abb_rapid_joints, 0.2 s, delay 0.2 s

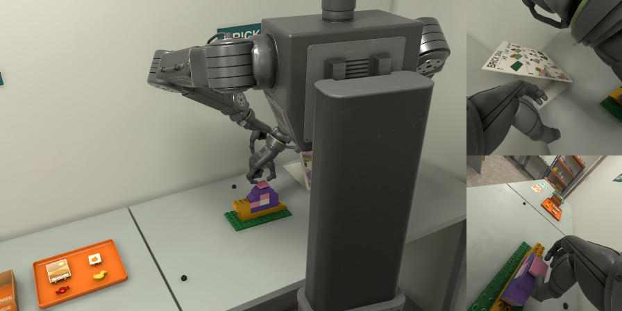R joints 43 22 -84 94 64 -48 -33, 355 64 113, 0 0 -100, -12 99 0, 18, tips 13 17 91, 14 59 92, 5 36 62, -8 34 55, -18 33 50. L joints 76 24 -116 79 111 -25 -44, 502 16 152, 1 0 -100, -16 99 0, 54, tips 12 -5 104, 20 -73 106, 5 -72 105, -9 -34 55, -18 -33 50. Torso joints 912. Base. Camera -761 405 817, 86 -20 -46, -24 -97 -3
T_ROB_R: MoveAbsJ [42.7,21.7,-84.0,93.5,64.2,-48.1,-32.5], vmax, fine, tool0;
T_ROB_R: g_MoveTo 18.3;
T_ROB_R: Set_thumb [13.3,16.7,90.8];
T_ROB_R: Set_index [14.0,58.9,91.6];
T_ROB_R: Set_middle [5.1,36.2,62.4];
T_ROB_R: Set_ring [-7.9,33.9,55.1];
T_ROB_R: Set_little [-17.9,32.7,49.8];
T_ROB_L: MoveAbsJ [76.2,23.9,-115.5,79.2,110.9,-25.0,-43.6], vmax, fine, tool0;
T_ROB_L: g_MoveTo 54.5;
T_ROB_L: Set_thumb [12.1,-5.5,104.5];
T_ROB_L: Set_index [20.3,-72.6,105.6];
T_ROB_L: Set_middle [5.0,-72.4,105.0];
T_ROB_L: Set_ring [-8.6,-34.0,55.0];
T_ROB_L: Set_little [-17.8,-32.7,49.7];
Set_torso [912.0];
Set_base [0.0,0.0,0.0];

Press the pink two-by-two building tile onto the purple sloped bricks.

T_ROB_R: MoveAbsJ [42.6,21.4,-84.1,93.1,64.2,-47.9,-32.8], vmax, fine, tool0;
T_ROB_R: g_MoveTo 18.9;
T_ROB_R: Set_thumb [13.4,12.4,90.8];
T_ROB_R: Set_index [14.8,50.9,91.7];
T_ROB_R: Set_middle [5.3,36.3,61.9];
T_ROB_R: Set_ring [-7.9,34.0,55.1];
T_ROB_R: Set_little [-17.6,32.7,49.3];
T_ROB_L: g_MoveTo 54.7;
T_ROB_L: Set_middle [4.9,-73.2,105.0];
T_ROB_L: Set_ring [-8.6,-34.2,55.0];
T_ROB_L: Set_little [-17.6,-32.8,49.1];
Set_base [0.1,0.1,0.0];
